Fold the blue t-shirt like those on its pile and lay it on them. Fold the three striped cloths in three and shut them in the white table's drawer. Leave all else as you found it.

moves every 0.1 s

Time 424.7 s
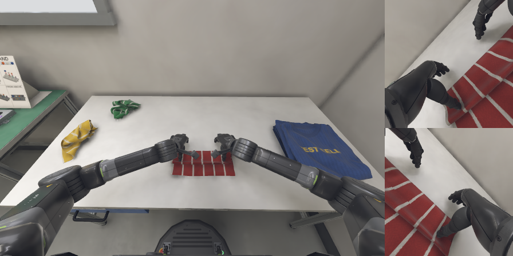C548 R535651347497599512477488596092t515493625i521600625m504600625r487601622l472599605e608600275 L487651347503599512476512404092t515507625i521400625m504400625r488399622l472400605e407605286 E500547

R500499488 L498499488
R500499488 L499499488
R501499488 L500499488
R500499489 L499500488
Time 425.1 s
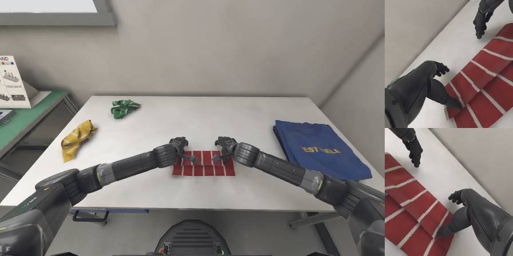C548 R535651342497599512477488596092t515493625i521600625m504600625r487601622l472599605e610601273 L487651342503599512476512404092t515507625i521400625m504400625r488399622l472400605e405606284 E500547

R500499489 L499500489
R500499488 L499499489
R501499488 L499499488
R500500488 L498500488
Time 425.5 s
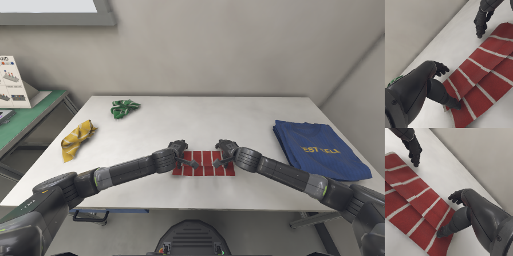C548 R535650338497599512477488596092t515493625i521600625m504600625r487601622l472599605e611601270 L487651338503599512476512404092t515507625i521400625m504400625r488399622l472400605e404607282 E500547

R500500488 L499500488
R500499489 L499499489
R500499489 L499499488e496499498
R500498489 L499498489
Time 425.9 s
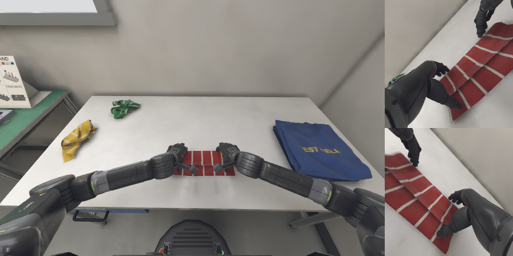C548 R535651333497599512477488596092t515493625i521600625m504600625r487601622l472599605e613601268 L486651332503599512476512404092t515507625i521400625m504400625r488399622l472400605e403607280 E500547

R501493489499500499500 L499492490499500500500
R501485491498500499500 L498486491497500500500
R502480492497500499500e506488506 L497480492496500501500
R502479493496500499500 L497478493496500501500
